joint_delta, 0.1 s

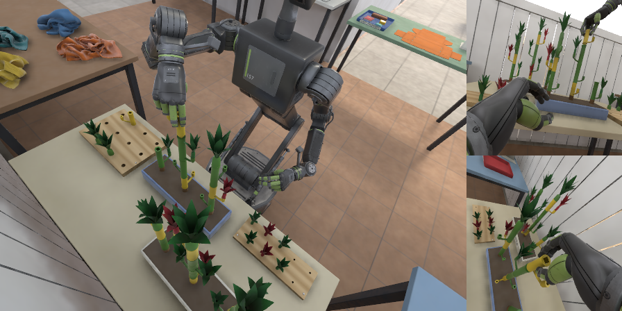R joints 86 14 -47 89 68 -95 18, 514 8 431, 4 3 -100, 70 71 5, 17, tips 15 30 124, 24 62 126, 6 61 125, -10 43 56, -22 42 51. L joints -43 0 22 110 129 -50 -71, 269 213 74, 57 -74 -35, -76 -32 -56, 28, tips 14 -25 125, 24 -68 125, 6 -69 125, -10 -41 66, -21 -40 59. Torso joints 359. Base. Camera 801 367 872, -53 -31 -79, -64 76 13

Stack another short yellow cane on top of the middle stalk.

R490503496509494505504485t503512497i498491497m500496499r500500500l501499501 L500500500500500500500501t500500500i500500500m500499500r500500500l500500500 B500500500
